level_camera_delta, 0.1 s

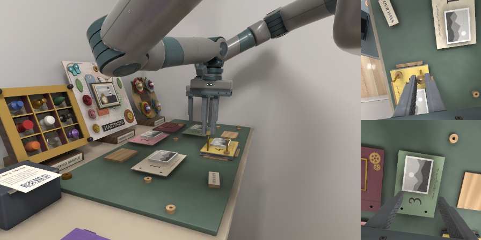R 96 230 983, 0 100 -1, 93 -1 -36, 78. L 100 193 718, 0 100 0, -93 0 36, 18. Base. Camera 295, 1 22 98, 100 -3 0

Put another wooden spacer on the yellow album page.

R493508528501500500500 L500501500500500500495 B500500500
